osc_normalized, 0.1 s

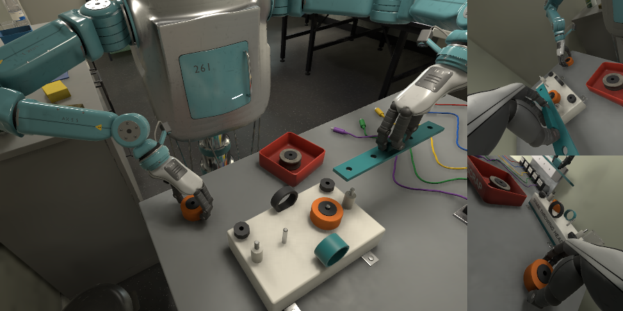R 384 -190 26, 0 0 -100, 84 55 0, 58, tips 15 10 124, 21 83 125, 4 83 125. L 559 184 197, 0 0 -100, -12 99 0, 28, tips 15 -20 125, 22 -77 126, 4 -50 124. Base. Camera 796 -241 523, -70 28 -66, 42 91 -6

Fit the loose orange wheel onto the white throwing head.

[0.000, 0.000, 0.000, 0.000, 0.000, 0.000, 0.15, 0.000, 0.000, 0.000, 0.000, -0.007, 0.000, 0.000, 0.014, 0.000, 0.000, 0.000, 0.000, 0.000, 0.000, 0.000, 0.72, 0.000, 0.000, 0.000, 0.000, 0.000, 0.000, 0.000, 0.000, 0.000, 0.000, 0.000, 0.000]
